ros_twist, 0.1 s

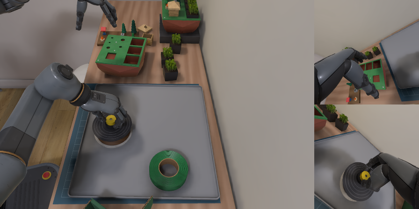R 551 -79 80, 0 0 -100, 99 -16 0, 25, tips 15 27 123, 26 69 124, 6 69 124, -14 64 121. L 570 198 251, 0 0 -100, -100 0 0, 96, tips 17 13 122, 29 -106 123, 6 -107 125, -18 -107 121. Camera 565 -545 670, 19 62 -76, 96 -28 2

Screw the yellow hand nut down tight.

right_twist: {linear: {x: 0.000, y: 0.000, z: -0.010}, angular: {x: 0.01, y: 0.02, z: -0.51}}
right_gripper: {position: 0.009}
right_thumb: {thumb_x: 0.010, thumb_y: 0.055, thumb_z: -0.035}
right_index: {index_x: -0.005, index_y: -0.035, index_z: -0.015}
right_middle: {middle_x: 0.000, middle_y: -0.020, middle_z: -0.006}
right_ring: {ring_x: 0.000, ring_y: 0.000, ring_z: 0.000}
left_twist: {linear: {x: 0.000, y: 0.000, z: 0.000}, angular: {x: 0.00, y: 0.00, z: 0.00}}
left_gripper: {position: 0.096}
left_thumb: {thumb_x: 0.000, thumb_y: 0.000, thumb_z: 0.000}
left_index: {index_x: 0.000, index_y: 0.000, index_z: 0.000}
left_middle: {middle_x: 0.000, middle_y: 0.000, middle_z: 0.000}
left_ring: {ring_x: 0.000, ring_y: 0.000, ring_z: 0.000}
